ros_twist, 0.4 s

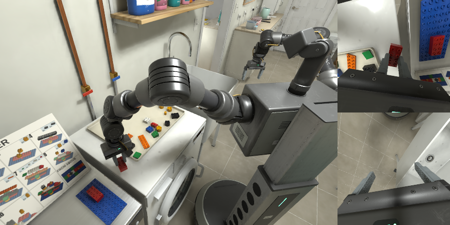R 576 -173 142, 0 0 -100, 0 100 0, 110. L 21 713 81, 0 -1 -100, -41 91 -1, 25. Base. Camera -460 599 733, 76 -14 -63, -15 -99 3

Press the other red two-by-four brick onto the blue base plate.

right_twist: {linear: {x: 0.000, y: 0.000, z: 0.000}, angular: {x: 0.00, y: 0.00, z: 0.00}}
right_gripper: {position: 0.110}
left_twist: {linear: {x: -0.244, y: 0.097, z: -0.001}, angular: {x: 0.01, y: -0.01, z: 0.70}}
left_gripper: {position: 0.000}
cmd_vel: {linear: {x: 0.000, y: 0.000}, angular: {z: 0.000}}
